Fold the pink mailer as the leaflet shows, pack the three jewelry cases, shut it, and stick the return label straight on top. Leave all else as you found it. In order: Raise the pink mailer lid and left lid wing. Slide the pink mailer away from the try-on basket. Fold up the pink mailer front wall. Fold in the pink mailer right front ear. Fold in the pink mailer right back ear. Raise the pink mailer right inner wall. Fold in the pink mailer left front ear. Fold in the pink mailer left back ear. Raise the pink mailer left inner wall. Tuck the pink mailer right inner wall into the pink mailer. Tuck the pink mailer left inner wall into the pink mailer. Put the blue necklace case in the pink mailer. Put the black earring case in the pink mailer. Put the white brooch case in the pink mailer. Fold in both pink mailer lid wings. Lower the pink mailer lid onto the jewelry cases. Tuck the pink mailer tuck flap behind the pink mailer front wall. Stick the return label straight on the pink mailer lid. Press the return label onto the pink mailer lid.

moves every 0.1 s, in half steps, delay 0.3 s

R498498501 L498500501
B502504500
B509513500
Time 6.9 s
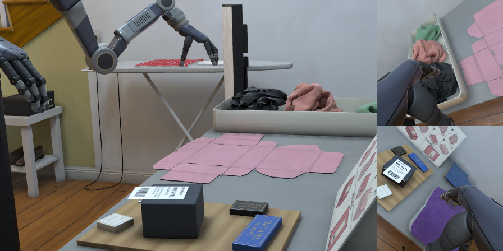C512 R423537488500600500598500483096t515488623i521606624m504606625r487607622l472604602e364527545 L508550740500600500402500517096t515512623i521394624m504394625r487393622l472396602e424542722

B517524500
B524535500
B529543500
B533547500
B533548501
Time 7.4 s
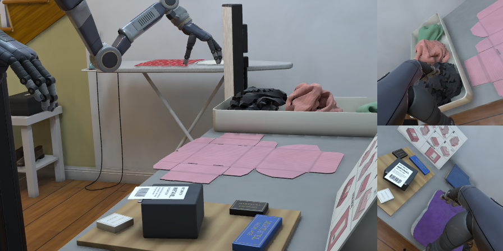C512 R430537495500600500598500483096t515488623i521606624m504606625r487607622l472604602e372527553 L515549747500600501402500517096t515512623i521394624m504394625r487393622l472396602e433542731

B530544501
B526537500
L492494496 B519528500
B511517500
B504507498
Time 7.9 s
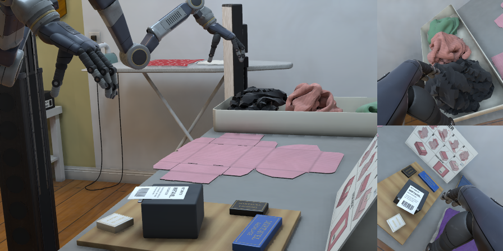C512 R452537518499600499599501483096t515488623i521606624m504606625r487607622l472604602e393527574 L537551770500600500402500517096t515512623i521394624m504394625r487393622l472396602e453542752

B502505490
B504511477
B507519462
B510526451
B512531442
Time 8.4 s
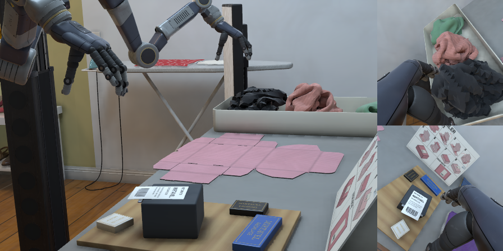C512 R450537520500600500598500479096t515488623i521606624m504606625r487607622l472604602e394527580 L543549769500600500402500520096t515512623i521394624m504394625r487393622l472396602e460542756

B514535434
R496500501 B515537428
B515537426
B515536427
B515535431
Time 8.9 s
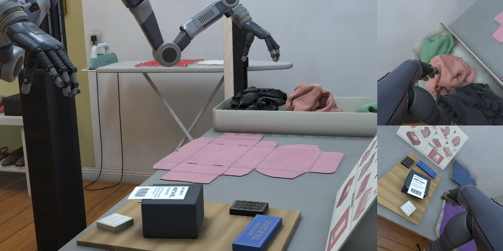C512 R423537529500600500591500458096t515488623i521606624m504606625r487607622l472604602e381527598 L570550750500600500409500542096t515512623i521394624m504394625r487393622l472396602e485542755

B513533437
B511529445
B509523455
B506516468
B503509482
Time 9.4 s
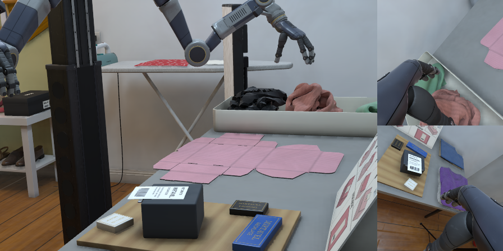C512 R396537543500600500579500438096t515488623i521606624m504606625r487607622l472604602e372527618 L590550724500600500421500562096t515512623i521394624m504394625r487393622l472396602e507542749

hold
hold
hold
hold
hold
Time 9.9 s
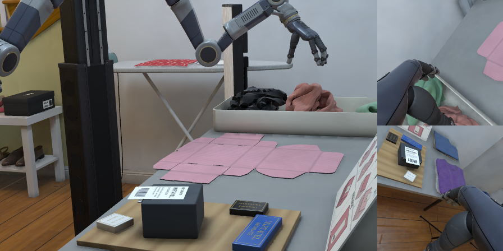C512 R387537549500600500573500432096t515488623i521606624m504606625r487607622l472604602e369527628 L596550713500600500427500568096t515512623i521394624m504394625r487393622l472396602e517542744

hold
R500504503e500506500 L500506503e500506500
R497518502e500518500 L498518501e500518500
R497532502e500534500 L498532501e500532500
R500544503e503542500 L500544503e497542500
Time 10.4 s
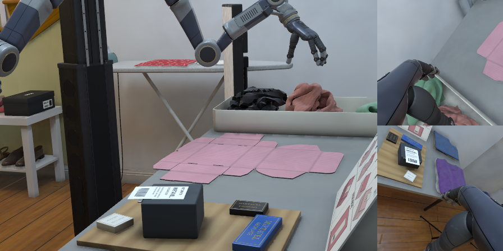C512 R388538549500600500573500432096t515488623i521606624m504606625r487607622l472604602e369528628 L596550713500600500427500568096t515512623i521394624m504394625r487393622l472396602e517542744

R501550502e504546502 L500552503e494544499
R501544502e501542502 L500546503e497542500
R500538503e500540500 L500538503e500540500
R497538502e500540500 L500538503e502540499
R498540501e500540500 L498540501e500540500
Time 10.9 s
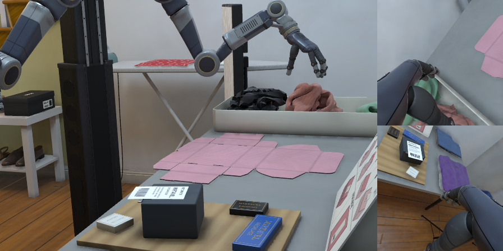C512 R388548549500600500573500432096t515488623i521606624m504606625r487607622l472604602e370536628 L596561713500600500427500568096t515512623i521394624m504394625r487393622l472396602e516550744

R500538503e500540500 L498538501e500540500
R500534503e500540497 L500536503e503540500
R500534503e499540496 L500534503e504540499
R500526503e496534495 L498528501e507538499
R500512503e498518497 L498514501
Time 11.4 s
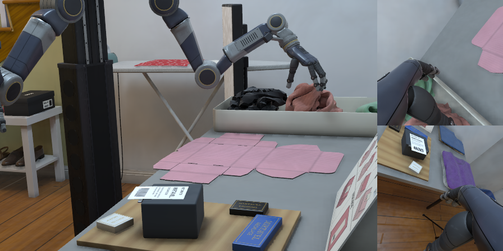C512 R387560549500600500573500432096t515488623i521606624m504606625r487607622l472604602e370550628 L596573713500600500427500568096t515512623i521394624m504394625r487393622l472396602e516564744

L500502503
hold
hold
hold
hold
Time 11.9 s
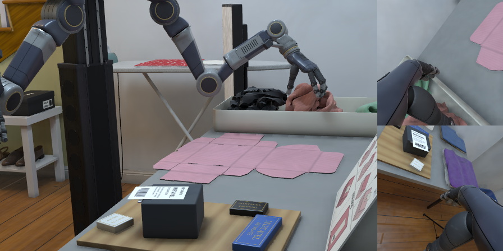C512 R387564549500600500573500432096t515488623i521606624m504606625r487607622l472604602e369554628 L596577713500600500427500568096t515512623i521394624m504394625r487393622l472396602e517569744

Li499500500m500504500
Li498500500m500524497r500516501l500505502
Li496500500m501550480r500543492l502529507
Li495500500m502554456r502561465l506557491
Lm502532457r503546448l507557463
Lm501511475l504531455
Ll500507469
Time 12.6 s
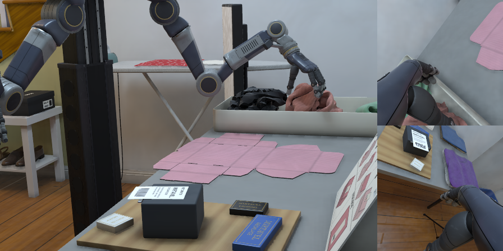C512 R387564549500600500573500432096t515488623i521606624m504606625r487607622l472604602e369554628 L596577713500600500427500568082t515512623i518395624m505435613r487427618l473416609e517569744

Lm500501495l500500490
R501498502t500502501i500498501m500498500r500498500l500498501 L498500501t500498501i500502501r500499496l501499495
R530502519500494500500t500510501i500490501m500489500r500489500l500492504 L494506489499512498500t500490501i500511501
R566508539500486500500t500511501i500489501m500488500r500488500l500492504 L487514474497526500500t500488501i500512501
R588512551500482500500t500513500i500488500m500488500r500489500 L484520464497532500500t500487501i500511496r500500499
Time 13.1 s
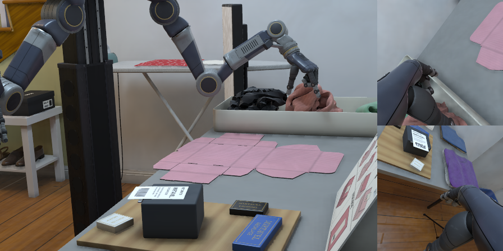C512 R387564549500600500573500432096t515488623i521606624m504606625r487607622l472604602e369554628 L596577713500600500427500568071t515512623i515396624m506456577r490460570l478462562e517569744

R592512552500482500500t500512500i500489500m500488500r500488500l501494503 L484520464497534500500i500510489
R592512552500482500500t500513500i500489500m500488500r500488500l501487503 L484520464497534500500i501512483
R591510551502480499500t500514500i500489500m500488500r500488500l500483502e524522514 L484520464496532498500t500499497i501509487
R591510551502480499500t500502500i500497500m500496500r500495500l500492501e523520513 L484518464496532498500t500495493i500503493
R588512551500482500500t500509499i500496499m500498499r500495500l500497500e527520512 L483518465497534500500t500490485i500502498
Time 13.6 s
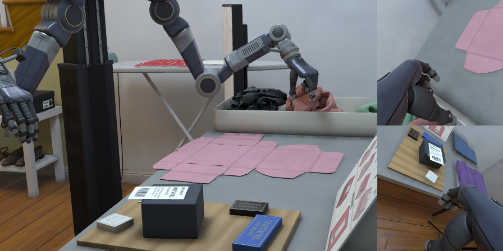C512 R405567558499600500581500441070t515504624i521589626m504590625r488591622l472595607e376561632 L593581706500600499444501583046t515496626i515414621m506456574r490460566l479461559e516569744

R591512551500482500500t500502500i500495500m500495500r500495500l500497500e529518511 L483518465497534500500t500490484
R591512551500482497500t500503500m500495500r500496500 L484520464494534499500t500493493i500502499
R589512552500480497500t500499500i500500501m500499500l500498500 L484520464494534499500t500497503i501506498m500500498r500500498l500500499
R588512551500480500500t501512498i500495499m500499499 L483520462497532500500t500500499i500499500m500500501r499500500l500500501
R589510549500482500500t500501500i500499500m500499500 L485520461497532500500t500499498i500502500m500501500r500500499l500501500
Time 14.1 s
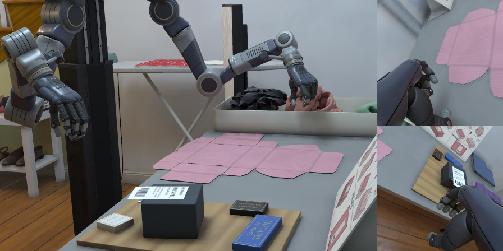C512 R430570572499600500590501456046t515518624i521578625m504579625r488578622l473580609e383566635 L589586696500600496472504596031t516486611i516424607m506456574r490460566l479461559e518568742

R589510549500482500500t500503500i500496499m500498500 L489524463496534498500t500503497i500497501m500500501r500500501l500500501
R589512552500482500500t499495501i500501500m500499501e521502488 L495536461496532498500t500502500i500500501
R589512552500482497500 L504548459497530500500t500497499i500503499m500500498r500500499l500500499
R589512549500482497500 L518562465497520500500t500492499i501507498m500500497r500500497l501500497
R589512549500482500500t500499500 L534570476t500493499m500500497
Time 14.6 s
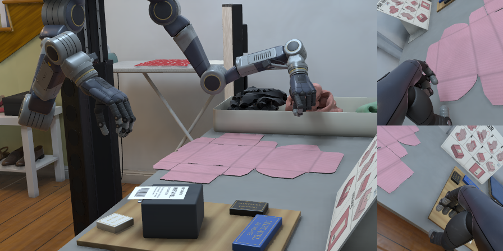C512 R457574587499600500597501475038t515521624i521573625m504575625r488576622l472578609e392569635 L585593684499600492507508599028t516484609i517425607m506457574r490460566l479461560e523565739

R588512551500482500500 L527550489t500502498i499495502m500500502r500500501l500500501
R589510552500482497500 L510518497
R588510551500482497500 Li499494501
R588510551499482498500e543480464 Lr500500501
R589512549499480498500
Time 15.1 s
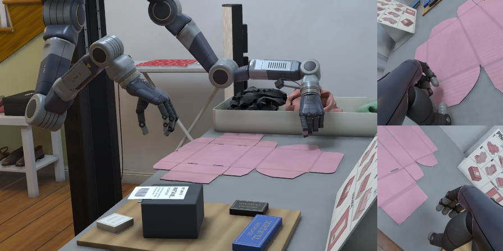C512 R480577599499600500599501490041t515519624i521575625m504575626r488576622l472578609e399568630 L590608677498600491519509598020t516479608i517430606m506457572r490460564l479461557e530559735

R588512548500480500500
R588512551500482500500
R588510551500482497500
R589510549500482497500 L497498502
R588510548500482497500
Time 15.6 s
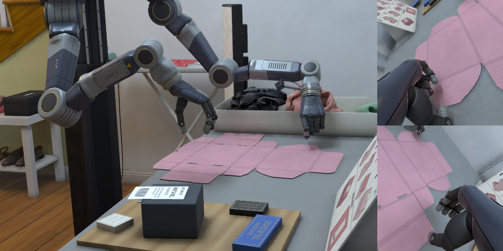C512 R505580612499600500600501508041t515519624i521575625m504575626r488576622l472578609e412563621 L591608676498600491519509598027t516483607i516424607m506457574r490460566l478461559e529559735

R588510548500482497500e575466492
R588512548500482497500e579462497
R590518544499484498500
R588526538499486498500
R583542524500490497500
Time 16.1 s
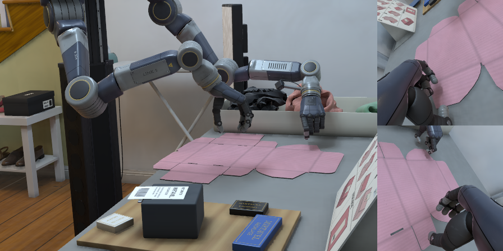C512 R530584626499600500597501526041t515519624i521575625m504575626r488576622l472578609e432556617 L591608677498600491519509598028t516483607i516424607m506457574r490460566l478461559e529559735

R576558509500494497500
R563562496
R553558489
R541552488
R522532493
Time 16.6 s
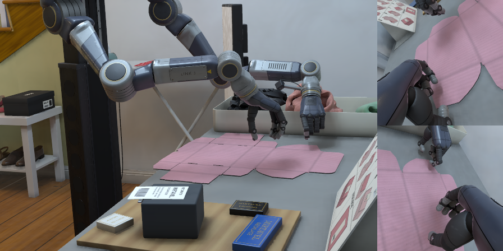C512 R554594635499600500593501537041t515519624i521575625m504575626r488576622l472578609e453546624 L591608677498600491519509598028t516483607i516424607m506457574r490460566l478461559e529560735

hold
hold
hold
hold
hold
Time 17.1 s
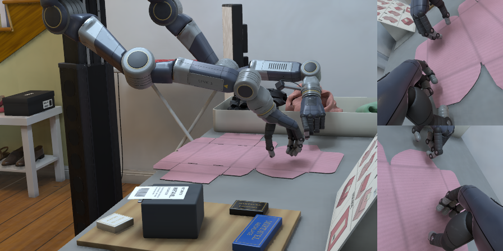C512 R563605634499600500593501537041t515519624i521575625m504575626r488576622l472578609e465541633 L591608677498600491519509598028t516483607i516424607m506457574r490460566l478461559e529560735

R494498499
L497496500
R493496498
R494496499
hold
hold
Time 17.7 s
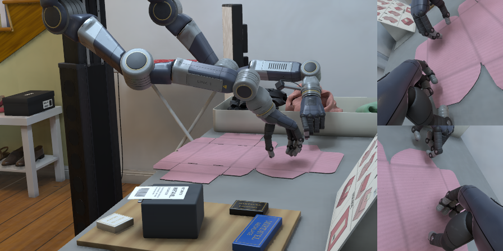C512 R563605633500600500593500537041t515519624i521575625m504575626r488576622l472578609e464541632 L591608677498600491519509598028t516483607i516424607m506457574r490460566l478461559e529560735

hold
Re505502509
Re505506516
Re506508521
Re506508521
Re506506521
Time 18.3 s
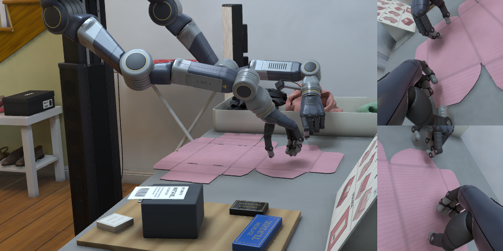C512 R563605633500600500593500537041t515519624i521575625m504575626r488576622l472578609e464542634 L591608677498600491519509598028t516483607i516424607m506457574r490460566l478461559e529560735

Re508504519
hold
Re506500511
hold
hold
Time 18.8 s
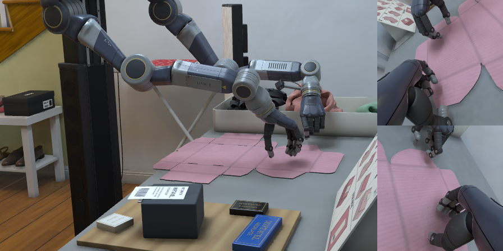C512 R563605633500600500593500537041t515519624i521575625m504575626r488576622l472578609e465545638 L591608677498600491519509598028t516483607i516424607m506457574r490460566l478461559e529559735

R496498501
hold
R496500501 L496500501
R496512501 L496514501
R495524504 L497526502
R497526502 L498520501
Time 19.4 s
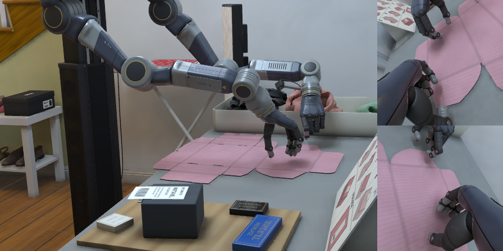C512 R563605633500600500593500537041t515519624i521575625m504575626r488576622l472578609e465545639 L591608677498600491519509598028t516483607i516424607m506457574r490460566l478461559e529559735

R497522502
R497518500
R494524499
R492526499m500502500
Ri500502500
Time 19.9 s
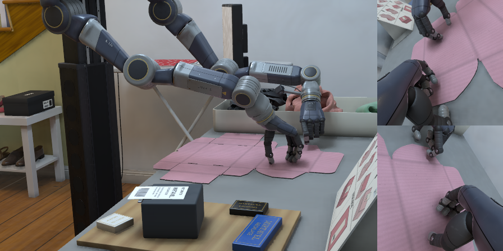C512 R563610634500600500593500537041t515517624i521574625m504574625r488576622l472578609e467543641 L590612677498600491519509598028t516483607i516424607m506457574r490460566l478461559e529559735

Rt499503501i500502501
Rm500502501
Rt499505500i500500501m500500501
Rt500509499i500498500m500498500
hold
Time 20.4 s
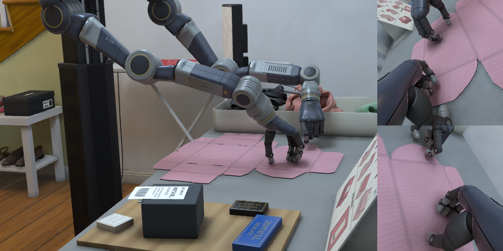C512 R564610634500600500593500537043t516516625i521573625m504575625r488576622l472578609e468541641 L590612677498600491519509598028t516483607i516424607m506457574r490460566l478461559e529559734

Rt499507499i500499500m500499500
Rt499506499i499500500 L500500497
R488526501t499505500
Rt499504500i500501500m500501500
L500500500
L500502500
R488524501t499505500 L500508500
R488522501t499506499 L500512500
Ri499500500 L499512498
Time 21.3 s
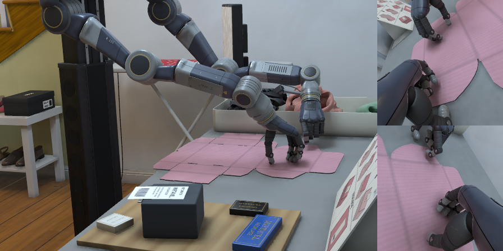C512 R564610634500600500593500537042t516516624i521573625m504574625r488576622l472578609e468541641 L590612677498600491519509598028t516483607i516424607m506457574r490460566l478461559e529559734

L498506497
Rt499507500i500499500m500499500 L495502491
Rt500508500 L493500488
Rt500509499i500498500 L493500488
Rt500508499 L495500491
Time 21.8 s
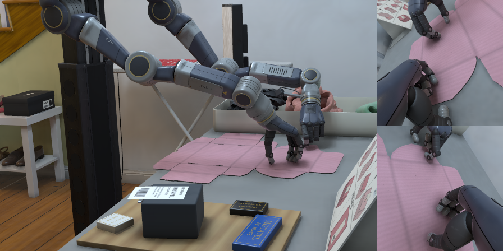C512 R564610634500600500593500537043t515516624i521573625m504574625r488576622l472578609e468542641 L590615676498600491519509598028t516483607i516424607m506457574r490460566l478461559e529559734

Rt500507499i500499500
Rt500506500m500501500
Rt500505500
Ri500500501 Lt501499499
Rt500504500 L498500497
L498500494t501498499
Ri500501500 L497500492
Rt500504500i500502500
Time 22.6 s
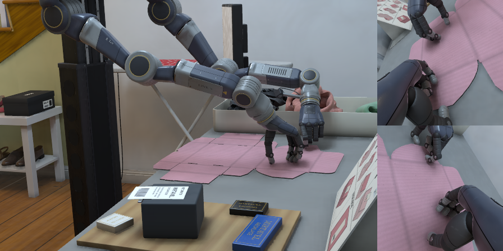C512 R564610634501600500593500537042t516516624i521572625m504574625r488576622l472578609e468542641 L589615675498600491519509598028t516483607i516424607m506457574r490460566l478461559e529559733

Rt500503500
L495500494
Rt500504500
Rt500505500i500501500 Lt500497499
Rt500504500
Rt500502500i500503500m500502500r500501500l500501500
Rt499500500i500504500m500503500r500502500l500502500 L495500491
Rt500499500m500503500l500503500
Ri500505501m500503501l500502500 Lt501496498
Ri500505501m500503501 L495496494
Ri500506501 L495492494
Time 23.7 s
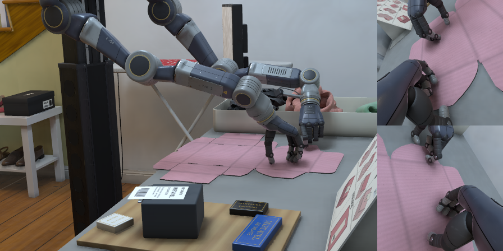C512 R564610634500600499593500537043t515517624i521574624m504576625r488577622l472579609e468542641 L589614674499600491519509598028t516484607i516424607m506457574r490460566l478461559e529559733

Rt500499501i500507501m500503501 L495488494
Ri501508501m500504501 L494484492
L494480489t502496497
Ri501506501 L493478488
Ri500505501 L490474485
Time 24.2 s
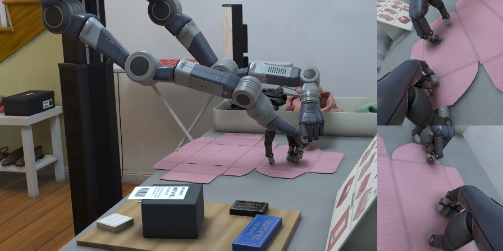C512 R564610634500600500593500537044t515516624i521575625m504576625r488578622l472580609e468542641 L589613674498600491519509598028t516483607i516424607m506457574r490460566l478461559e529559733

L488474481
L488474479t501498498
L486478475
Rm499500500 L486480473
Ri500504500 L486484473t501500499
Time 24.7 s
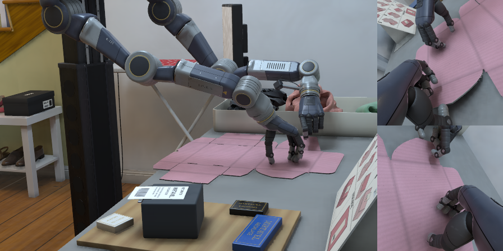C512 R564610634501600500593500537048t515516625i521578626m504579625r488578622l472580609e468542641 L589606672499600491519509598025t516481606i516424607m506457574r490460566l478461559e529560733

L486488475t501501500
Rm500499500 L492490493496502501500t500502500
Ri500503500 L503488520487504503500
L513496543478504504500t499502501
Rt500499500i500502500m500498501 L516518553477502506500
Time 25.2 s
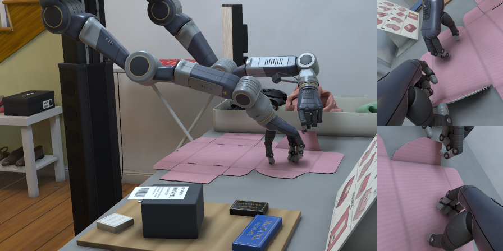C512 R564610634500600500593500537048t515516625i521579626m503579625r488578622l472580609e468542641 L586600667499600491519509598025t517480605i516424607m506457574r490460566l478461559e528560731

L512526541482500504500
Rm501498500 L505514519
Rt500501500i500501500 L500502503498500501500
hold
hold
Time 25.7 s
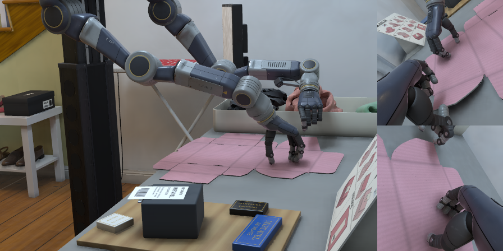C512 R564610634501600500593500537049t515515625i521579626m503578626r488578622l472580609e468542641 L589603676495597475520525595027t516482606i516424607m506457574r490460566l478461559e528560735

Rt499500500i500502500m500501500r500502500l500501500 L502532503496500501500t501495500i501505500
Rt500494500i500506500m500507500r500508500l500506500 L504560505491500502500
Rt500487500i500511500m500511500r500513500l500512498 L498546494493500501500i501505500
Rt500485500i500513500m500514500r500513500l500512497 L490518477i500505500
Rt500483500i500513500m500513500l500508498 L485504474t500499500i500504500
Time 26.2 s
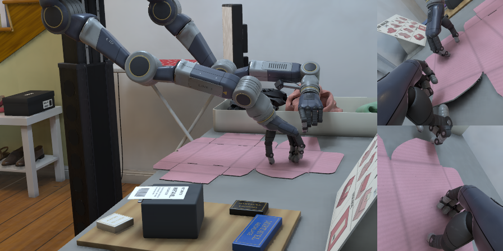C512 R564610634501600500593500537049t515515624i521581625m504578625r488579622l472581610e468542641 L589608677494596472520529594023t516480606i517427607m506457574r490460566l478461559e529559735

Rt500482500i500505500m500510500 L486498475t500501500i500504500
Rt501481499i500501500 L488486479506500498500t499504500i500505500
Rt501482498i500499500 L488476481512500499500
L488472481518500496500i501505500
Rt500505501i500497500m500498501 L490474480523500494500i500505500
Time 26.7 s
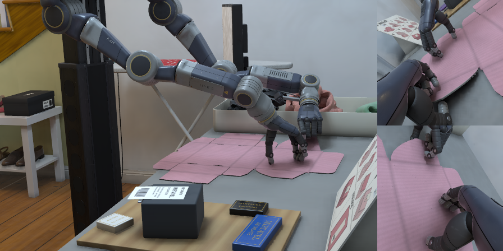C512 R565610634500600500593500537071t515508625i521595626m504594625r487593622l472595607e468542641 L588612672494595470520531593017t517477606i517433607m506457574r490460566l478461559e528560734

Rt500517502i499494501m500495501 L491482482523500494500
Rt500526502i499490501m500493501 L492488486520500497500i500505500
Rt500528501i499489501m500492501 L489494496516502498500i501505500
Ri500491501 L490496503510504497500i501505500
Rt501518500 L492500506i501505500
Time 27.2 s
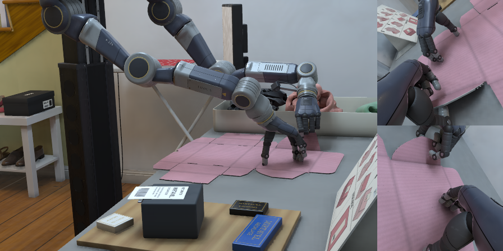C512 R564610634502600500593498537087t515493624i521595625m504597624r487593622l472595607e467543641 L585606668497599486521514597018t516481607i518440608m506457574r490460566l478461559e527561732

Rt500509500i500496500m500499500 L497500505i500505500
Rt500504500i500498500m500501500 L500500503t501497499i500501499
R487518503t500501500i501500500 L502498503t502492498i501504496m500500498r500500498l500500498
R479500506499496498500t500499500i500501500m500502500 Lt502487496i502508493m500500497r500500497l501500497
R470478511496494498500t500498500 L498498501t501486496i502510493m500500497r500500497
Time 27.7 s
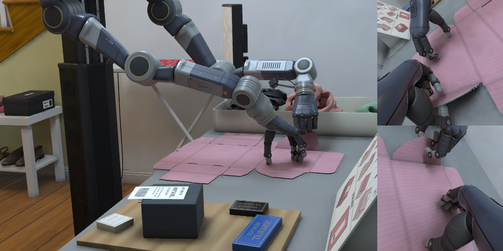C512 R564610633500600500593500537068t515507625i521590626m504590625r487593622l472595607e468542641 L583606669499600495523506597014t515481607i519448608m506457574r490460566l478461559e527561731

R465462517493494495500t501496500i500501500m500502500 Li501507496m500500497r500500497l501499497
R451470531489490493500t500494499i500503499 Lt501488495i502511496m500500497r500500497
R433490545487486490500 L497498502i502513494m500500497r500500497l500500498
R423498550483482488500t500497500i500502500 Lt502488493i503514492m500500497r500500497l500500498
R418500554480480488500 Lm500500497l500500498
